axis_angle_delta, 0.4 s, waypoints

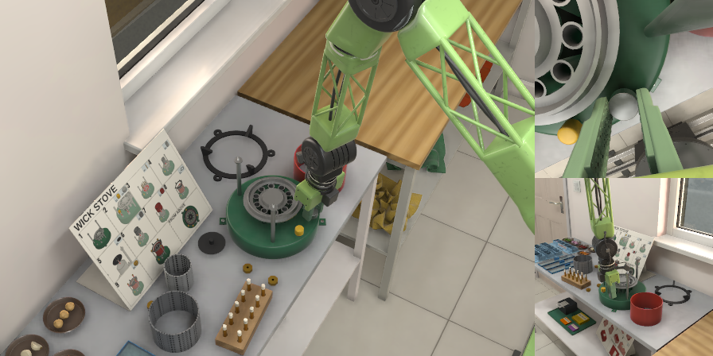R 718 -84 50, 12 -2 -99, -27 -96 -1, 26. Base. Camera 247 925 1445, 33 -57 -75, -86 -51 0

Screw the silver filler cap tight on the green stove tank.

position: 0.0 0.0 0.1; rotation: -0.11 0.04 0.99 11.0; gripper: 3.6
base: 0.0 0.0 0.0
